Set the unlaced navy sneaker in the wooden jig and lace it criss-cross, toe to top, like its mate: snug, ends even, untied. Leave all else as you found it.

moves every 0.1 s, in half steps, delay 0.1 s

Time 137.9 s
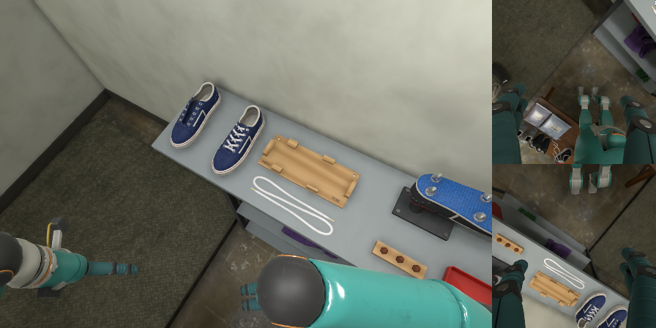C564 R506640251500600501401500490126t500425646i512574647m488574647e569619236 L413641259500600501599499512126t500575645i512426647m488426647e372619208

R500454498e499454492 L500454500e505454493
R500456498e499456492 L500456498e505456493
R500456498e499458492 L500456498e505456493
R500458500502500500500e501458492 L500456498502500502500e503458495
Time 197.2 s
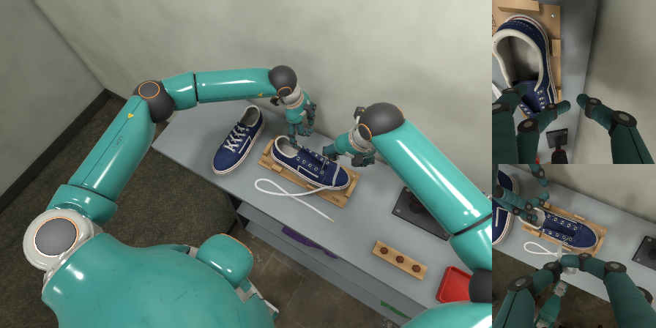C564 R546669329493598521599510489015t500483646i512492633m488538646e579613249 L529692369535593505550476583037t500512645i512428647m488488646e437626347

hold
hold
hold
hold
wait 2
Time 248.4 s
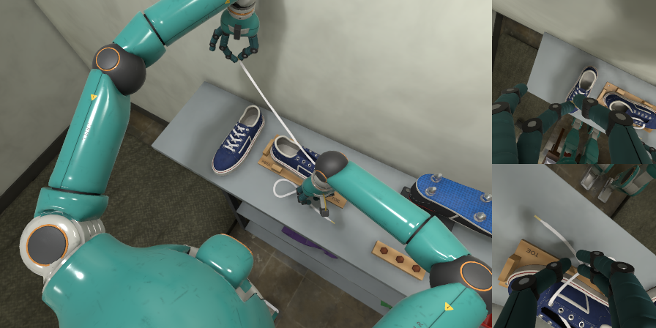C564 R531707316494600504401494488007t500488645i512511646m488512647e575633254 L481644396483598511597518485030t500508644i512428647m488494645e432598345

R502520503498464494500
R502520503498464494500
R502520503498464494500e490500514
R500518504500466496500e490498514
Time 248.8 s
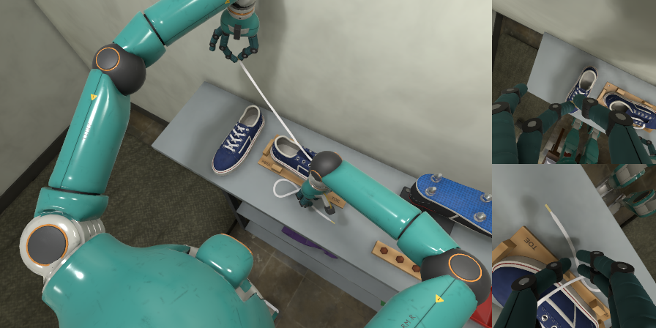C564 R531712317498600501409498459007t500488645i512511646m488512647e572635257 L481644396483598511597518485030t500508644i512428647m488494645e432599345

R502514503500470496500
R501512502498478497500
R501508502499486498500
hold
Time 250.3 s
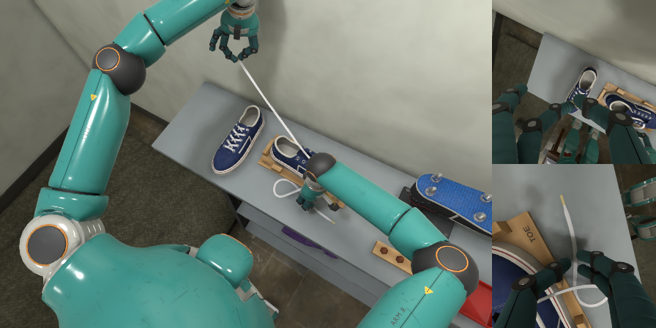C564 R532718317501600500420500440007t500488645i512511646m488512647e571637259 L481644396483598511597518485030t500508644i512428647m488494645e432598345

R499524498
R498522501
R498516501
R500508500
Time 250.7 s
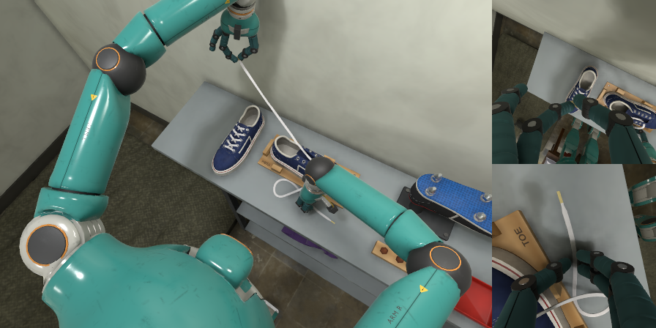C564 R531723317501600500420500440007t500488645i512511646m488512647e570640260 L481644396483598511597518485030t500508644i512428647m488494645e432598345

hold
hold
Rt500504500i500496500m500495500
Rt500505500i500495500m500494500
Rt500505500
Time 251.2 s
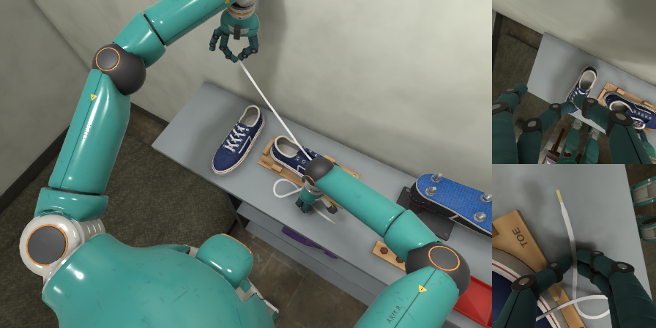C564 R531723317501600500420500440006t500488645i512511647m488511647e570640259 L481644396483598511597518485030t500508644i512428647m488494645e432598345

Rt500505500i500495500m500495500
Rt500503499i500498499m500497499
Rt500506497i500495498m500495498
Rt500508496i500494497m500493497
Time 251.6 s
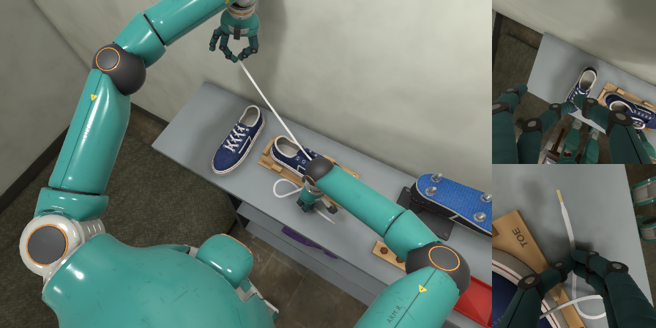C564 R531723317501600500420500440000t500495644i512504646m488504646e570640259 L481644396483598511597518485030t500508644i512428647m488494645e432598345

Rt500507497
hold
Ri500496499m500495498
R500500496500504500500
R501500490500510500500
R503500479500516500500t500501500i500499500m500498500
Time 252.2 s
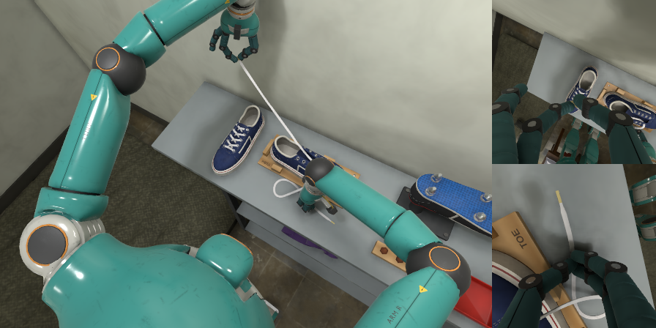C564 R532723316501600500418500443000t500496644i512504646m488503646e570640259 L481644396483598511597518485030t500508644i512428647m488494645e432598345

R503500472500522500500t500502499i500498499m500498499
R505500466500528500500t500506497i500495498m500495498
R505500463500532500500m500494497
R506502461500534500500
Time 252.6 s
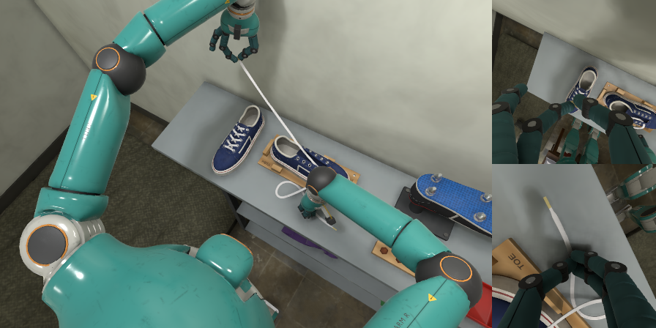C564 R532723309501600500408501460000t500496644i512504646m488503646e574640254 L481644396483598511597518485030t500508644i512428647m488494645e432598345

R505500459500534500500
R505500459500534500500m500495498
R506500461500536500500
R506500461500534500500
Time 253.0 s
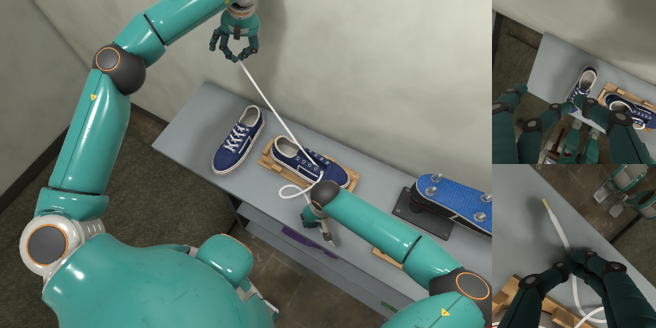C564 R534723301501600500401501485000t500496644i512503646m488503646e578640247 L481644396483598511597518485030t500508644i512428647m488494645e432598345

R505502459500534500500
R506502461500534500500e515496471
R506500461498534501500
R505500463498530501500
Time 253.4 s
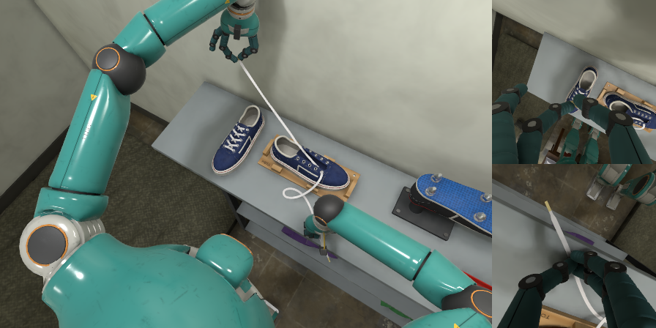C564 R535723292501600500401501511000t500496644i512503646m488503646e582640241 L481644396483598511597518485030t500508644i512428647m488494645e432598345

R504502469500526500500
R503500479500520500500
R502500485500512500500
hold
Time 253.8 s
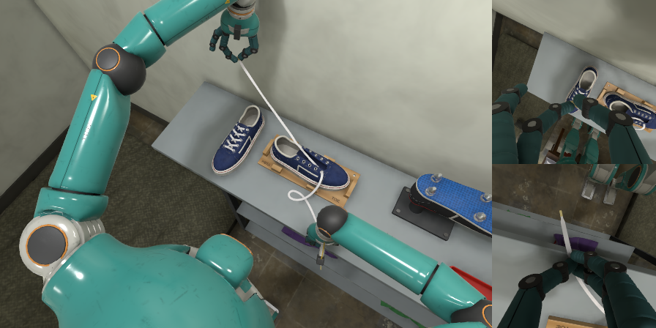C564 R535723287501600501403501526000t500496644i512503646m488503646e583641236 L481644396483598511597518485030t500508644i512428647m488494645e432598345

R501500497499502498500
R500500500
R501500502500500500500
hold
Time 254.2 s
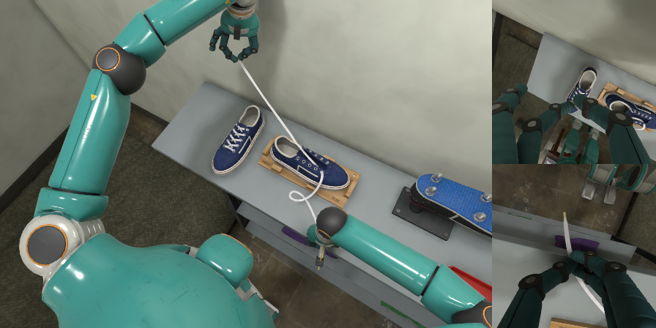C564 R535723287501600500404501526000t500496644i512503646m488503646e583641236 L481644396483598511597518485030t500508644i512428647m488494645e432598345

R500500500
hold
hold
hold
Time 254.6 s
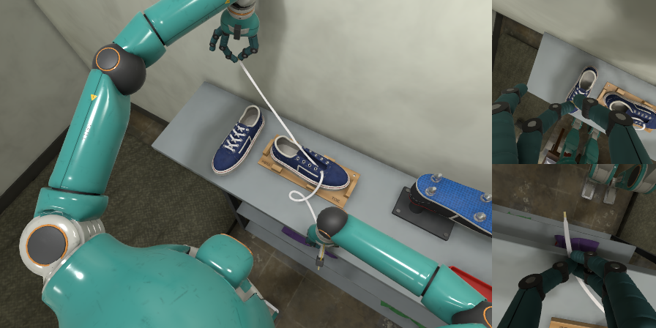C564 R535723287501600500404501526000t500496644i512503646m488503646e583641236 L481644396483598511597518485030t500508644i512428647m488494645e432598345

hold
hold
hold
Ri500496498
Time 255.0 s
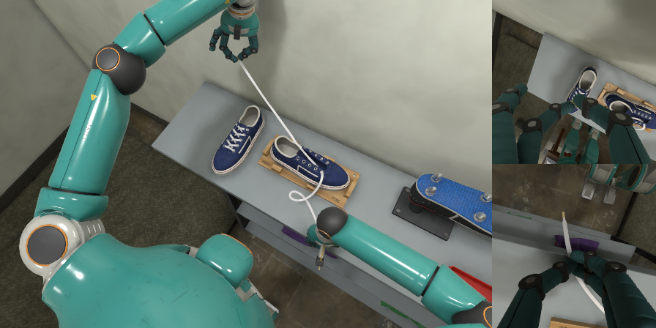C564 R535723287501600500404501526000t500496644i512503646m488503646e583641236 L481644396483598511597518485030t500508644i512428647m488494645e432598345

Rt500502499i500499499m500499499
Rt500496500i500505500m500505500
Rt500491501i500508501m500509500
Rt500491501i500508501
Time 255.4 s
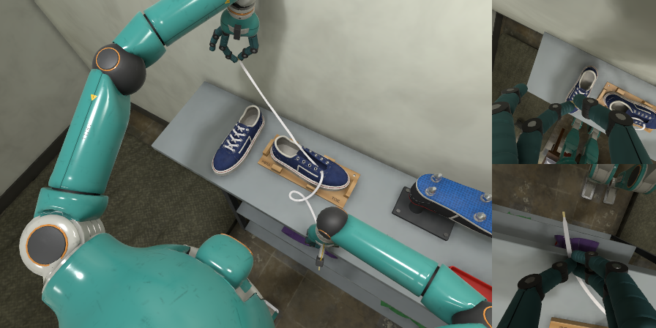C564 R535723287501600500404501526000t500493644i512507646m488507646e583641236 L481644396483598511597518485030t500508644i512428647m488494645e432598345

hold
Rt500496501
R500502500t500497501
hold
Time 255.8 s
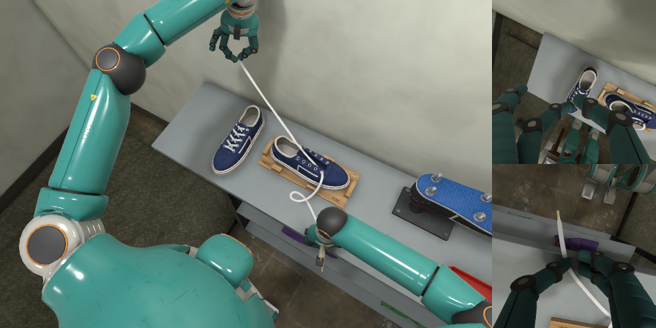C564 R535723287501600500404501526008t500487645i512512647m488512646e583641236 L481644396483598511597518485030t500508644i512428647m488494645e432598345

hold
R500500500
R500494500
R500486500t500497501
